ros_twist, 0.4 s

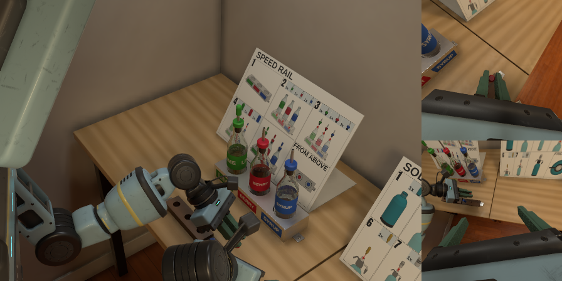R 443 -50 1071, 50 42 -76, 65 -76 0, 110. L 516 179 858, 48 -44 -76, -68 -73 0, 14. Base. Camera 247 -536 1794, 21 74 -64, 96 -28 0

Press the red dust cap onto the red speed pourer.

right_twist: {linear: {x: 0.000, y: 0.000, z: 0.000}, angular: {x: 0.00, y: 0.00, z: 0.00}}
right_gripper: {position: 0.110}
left_twist: {linear: {x: 0.079, y: 0.150, z: 0.152}, angular: {x: 0.00, y: 0.00, z: 0.29}}
left_gripper: {position: 0.000}
cmd_vel: {linear: {x: 0.000, y: 0.000}, angular: {z: 0.000}}
